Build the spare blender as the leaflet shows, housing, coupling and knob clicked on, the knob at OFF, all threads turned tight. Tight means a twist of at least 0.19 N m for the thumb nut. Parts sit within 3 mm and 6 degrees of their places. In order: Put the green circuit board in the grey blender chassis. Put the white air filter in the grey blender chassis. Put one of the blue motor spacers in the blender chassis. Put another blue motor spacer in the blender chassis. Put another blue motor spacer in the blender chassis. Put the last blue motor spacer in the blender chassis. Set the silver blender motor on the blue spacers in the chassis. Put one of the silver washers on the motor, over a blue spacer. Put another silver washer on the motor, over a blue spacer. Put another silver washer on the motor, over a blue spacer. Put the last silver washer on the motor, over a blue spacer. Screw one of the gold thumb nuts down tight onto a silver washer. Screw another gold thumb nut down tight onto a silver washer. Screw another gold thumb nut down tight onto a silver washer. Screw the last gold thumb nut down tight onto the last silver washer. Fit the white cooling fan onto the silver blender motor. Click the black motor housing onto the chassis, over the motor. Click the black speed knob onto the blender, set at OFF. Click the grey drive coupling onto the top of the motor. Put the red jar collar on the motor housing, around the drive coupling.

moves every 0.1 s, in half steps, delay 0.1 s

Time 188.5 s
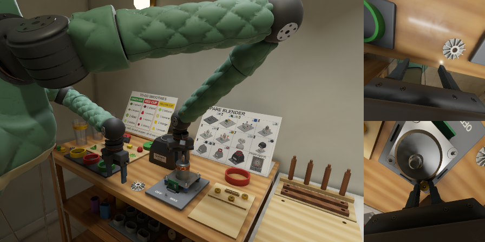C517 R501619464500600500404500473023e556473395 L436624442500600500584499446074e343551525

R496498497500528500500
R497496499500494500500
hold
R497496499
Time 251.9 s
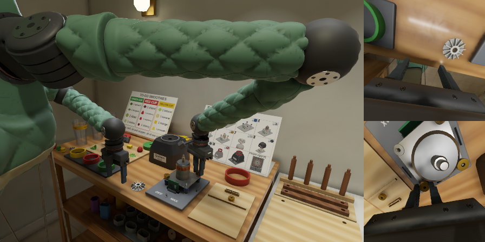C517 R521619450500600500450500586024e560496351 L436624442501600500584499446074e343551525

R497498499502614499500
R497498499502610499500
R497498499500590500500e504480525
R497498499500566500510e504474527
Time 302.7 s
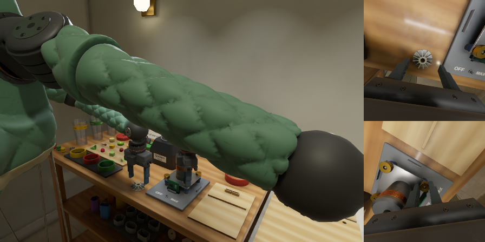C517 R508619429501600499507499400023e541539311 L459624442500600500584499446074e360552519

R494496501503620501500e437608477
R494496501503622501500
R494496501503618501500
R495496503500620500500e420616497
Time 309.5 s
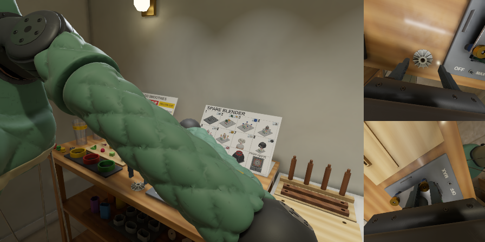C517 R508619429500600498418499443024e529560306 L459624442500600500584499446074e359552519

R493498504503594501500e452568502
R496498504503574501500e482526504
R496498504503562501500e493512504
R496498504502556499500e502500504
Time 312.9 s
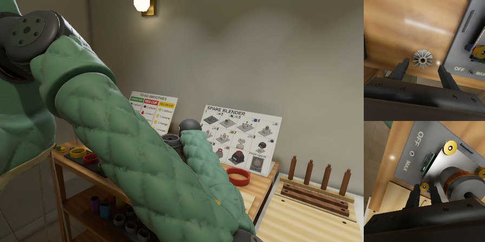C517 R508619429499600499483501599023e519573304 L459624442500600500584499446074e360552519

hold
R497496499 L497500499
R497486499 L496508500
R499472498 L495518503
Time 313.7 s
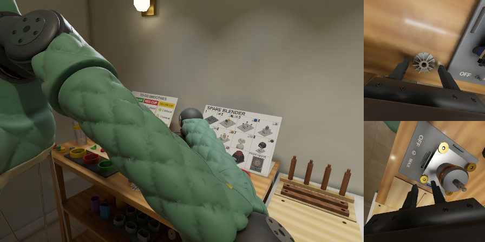C517 R509607430499600499484501599033e524566305 L458631443500600500584499446074e359554518

R574446523e546450524 L497506499
R590474529e537462526
R597498530
R600506531501500497500
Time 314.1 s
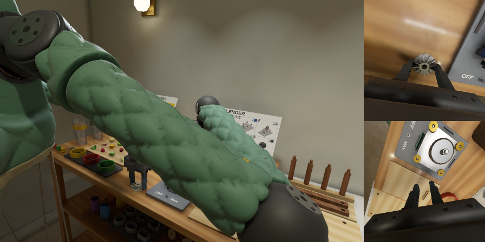C517 R526598435499600499484501599026e533556310 L458632443500600500584500446055e358555517

R600510531
R598512532
R600510531
R595512529
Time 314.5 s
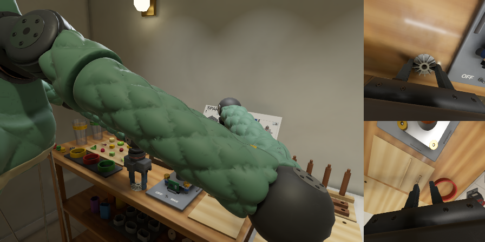C517 R547601442499600499484501599026e538552316 L458632443500600500584500446055e358555517

R592522528
R580536525
R558548518
R536554509
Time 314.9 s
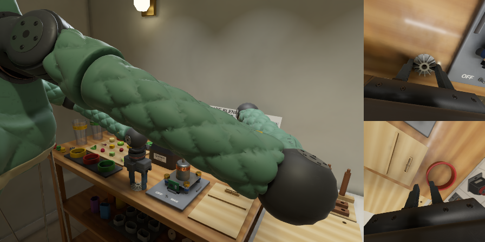C517 R566607448499600499484501599026e543548323 L458632443500600500584500446055e358555517

R517550503
R504540500
R499528498
R497514499
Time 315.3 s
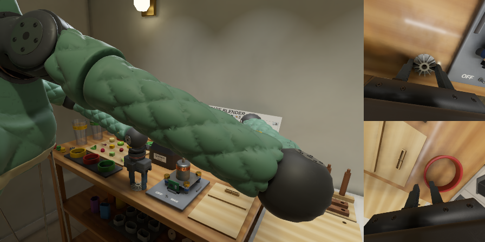C517 R570618449500600499484501599026e544549326 L458632443500600500584500446055e358555518

R496504497502500499500
hold
hold
hold
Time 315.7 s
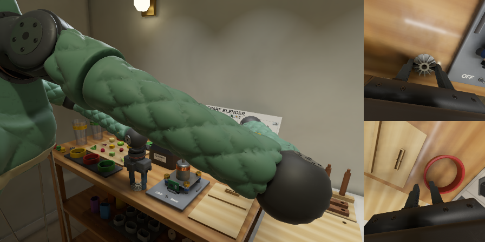C517 R570619449500600500484500599026e543550326 L458632443500600500584500446055e358555517

L497484499
L499466498
L500436500
L502410499
L511394499
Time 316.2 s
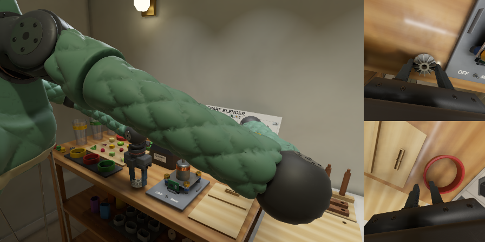C517 R570619449500600500484500599026e543550326 L458626443500600500584499446055e359552519

L521392498
L540398500
L562412503
L583438506
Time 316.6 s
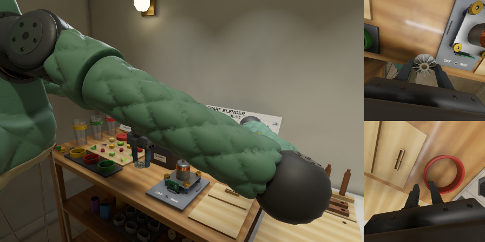C517 R570619449500600500484500599026e543550326 L463604443500600500584499446055e364542521

R497496499 L599456507
L606468506
L604470507
L595472507
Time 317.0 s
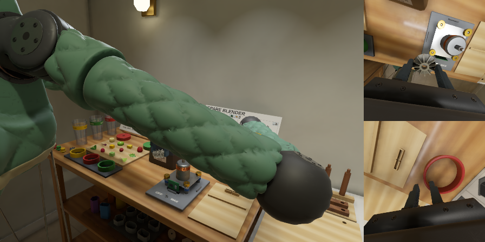C517 R570620449500600500484500599026e543550326 L483594445500600499584500446055e378536515

L583476506
L562488503
L544504503
L521514503
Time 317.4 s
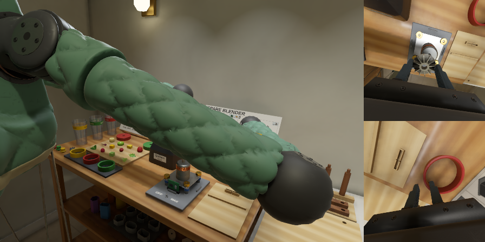C517 R570619449500600500484500599026e543550326 L501590446500600499584500446055e390532508

L506514499
hold
hold
hold
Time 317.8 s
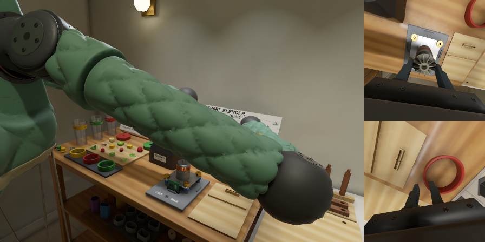C517 R570619449500600500484500599026e543550326 L505593446500600500584500446055e392533506

L497498499
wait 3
L496498497
L496502496
L496504496
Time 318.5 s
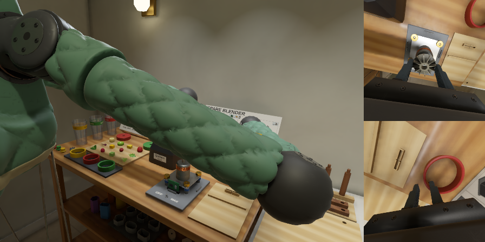C517 R570619449500600500484500599026e543550326 L505594446500600500584500446055e392533506

L497506495
L498508496
L496510497
L496510500
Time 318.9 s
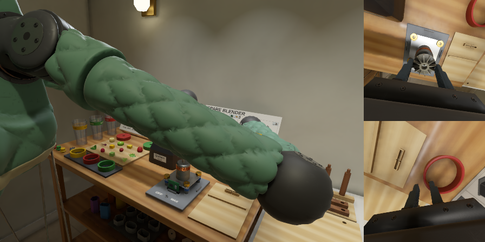C517 R570619449500600500484500599026e543550326 L505596446500600500584499446055e392534505

L497508499
L497508499
L496508497
L496508497
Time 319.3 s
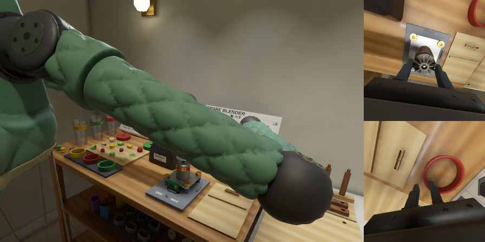C517 R570619449500600500484500599026e543550326 L504598446500600500584499446055e392536505

L496512497
L496514497
L496516497
L496518497
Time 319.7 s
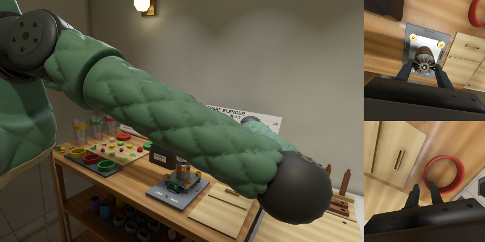C517 R570619449500600500484500599026e543550326 L504599446501600500584499446055e392536505

L496520497
L496520497
L496518497
L496518497
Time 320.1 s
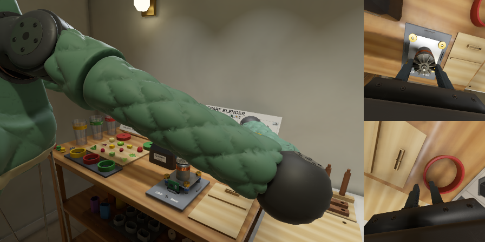C517 R570619449500600500484500599026e543550326 L505602446500600500584500446055e392537504

L496520497
L496520497
L496518497
L496520497
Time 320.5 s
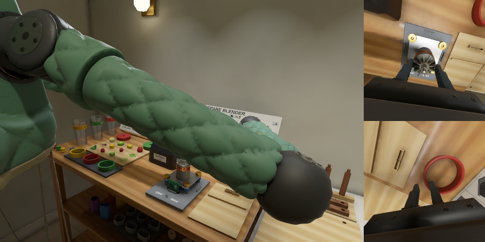C517 R570619449500600500484500599026e543550326 L505603446500600500584500446055e392538504

hold
hold
L496514497
L496508497
L496502497
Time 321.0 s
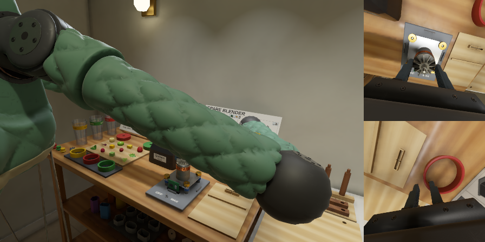C517 R570620449500600500484500599026e543550326 L505603446500600500584500446055e392538504

L496496497
L496494497
hold
hold
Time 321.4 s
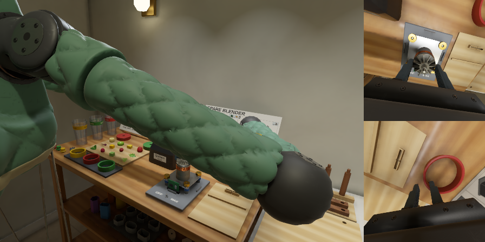C517 R570619449500600500484500599026e543550326 L505603446500600500584500446055e392538504

hold
hold
L496496497
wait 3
L496496497500500500510
hold
hold
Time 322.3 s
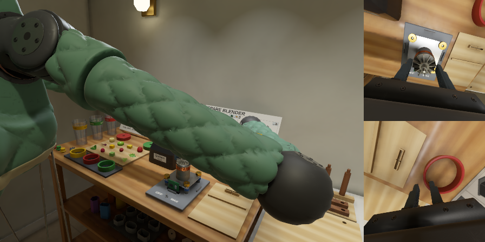C517 R570619449500600500484500599026e543550326 L504603446500600500584500446065e392538504

hold
L497492499
L497480499
L496462504500506500500
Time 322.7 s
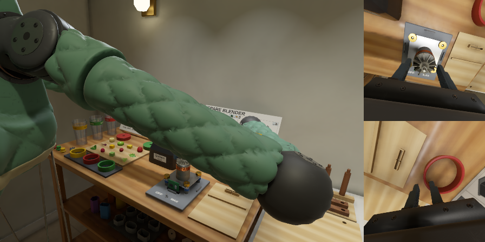C517 R570619449500600500484500599026e543550326 L504602446500600500584500446065e392538504

L494442514500522500500
R496496497 L488438530502546499500
L483460546502574499500
L480484559500594500540
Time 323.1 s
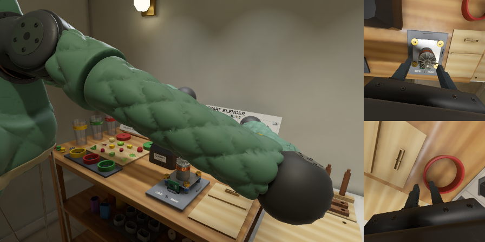C517 R570619449500600500484500599026e543550326 L503592450501600500569500428065e391531508

L479494566500600500540
L480496568500604500540
L479496566501604502536
L480496563500604500500
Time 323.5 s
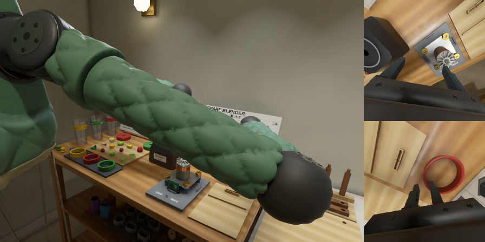C517 R570619449500600500484500599026e543550326 L499591464500600500503500400106e384524514

L480496563500600500500e478492515
L479496566500602500500
L478496564500602500500
L479496566502602499500
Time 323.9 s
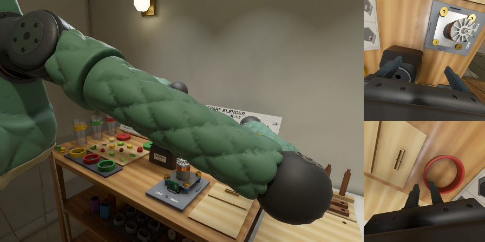C517 R570619449500600500484500599026e543550326 L496591478500600500435500424110e377520519

L479496566502604499500
L480494563500602500500
L480494563500600500500
L481496561500594500500
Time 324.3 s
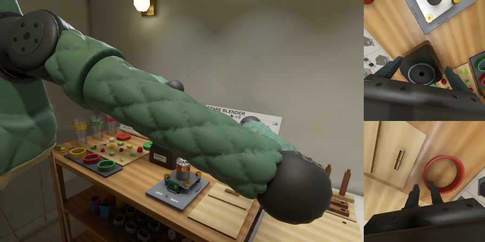C517 R570619449500600500484500599026e543550326 L492591492500600500401500489110e371515524

L482496554500584500500
L485498546500572500500
L488504535502558499500
L491510522502540499500
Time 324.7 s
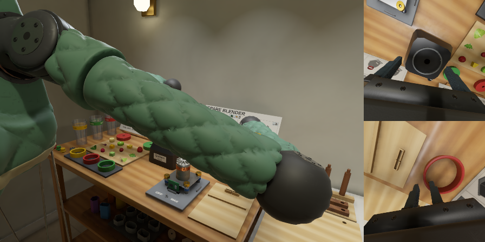C517 R570619449500600500484500599026e543550325 L489591503500600500410500544110e366513526

L493514513500522500500
L495510503
L497504499
hold
